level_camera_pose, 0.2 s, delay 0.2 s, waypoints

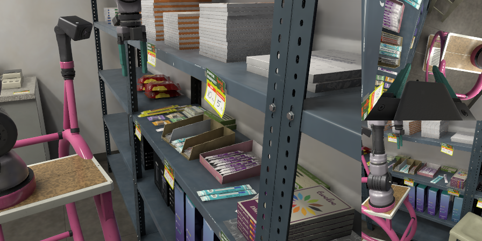R -148 210 1028, 3 100 -1, -82 1 -57, 59. Camera 1493, 0 35 94, 100 1 0
R463553507503600499418501443059

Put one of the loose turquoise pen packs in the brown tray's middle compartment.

R470565495514599494436505424033
